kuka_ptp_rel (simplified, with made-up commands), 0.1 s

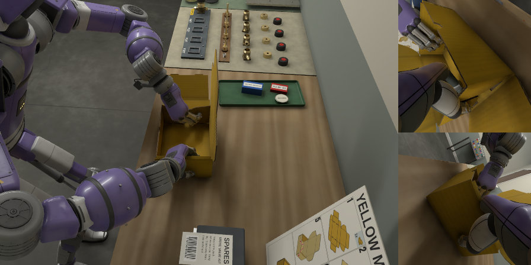R joints 102 57 -93 102 121 -27 -95, 533 -103 30, 51 26 -82, -20 96 18, 7, tips 15 38 122, 21 60 124, 4 60 125, -13 60 122. L joints 86 46 -75 124 29 -68 -13, 517 107 33, 58 38 -72, -29 92 25, 0, tips 13 -38 124, 22 -52 126, 3 -51 124, -12 -50 120. Torso joints 367. Base. Camera 604 -723 813, -5 70 -71, 100 9 1

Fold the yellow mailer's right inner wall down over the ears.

R: PTP_REL {A1 -0.73, A2 -0.29, A3 0.31, A4 -0.55, A5 0.20, A6 0.04, A7 -0.71}
R: GRIP(0.0)
R: SET_thumb({thumb_x 0.0, thumb_y -3.0, thumb_z 1.0})
R: SET_index({index_x 0.0, index_y 2.0, index_z 0.0})
R: SET_middle({middle_x 0.0, middle_y 1.0, middle_z 0.0})
L: PTP_REL {A1 0.02, A2 -0.04, A3 0.00, A4 -0.12, A5 0.05, A6 0.06, A7 -0.05}
